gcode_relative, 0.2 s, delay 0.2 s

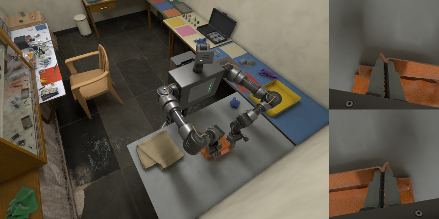R 505 -73 860, 40 8 -91, -2 -100 -10, 4. L 518 95 860, 39 -14 -91, -12 -99 10, 4. Base. Camera 653 -599 2038, -49 28 -83, 49 87 1

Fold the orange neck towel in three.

T1 G91 G1 X-10.0 Y0.8 Z0.7 A0.4 B-2.5 C0.3 S0.0
T2 G91 G1 X-9.6 Y0.8 Z1.4 A-0.9 B-2.3 C-0.3 S0.0
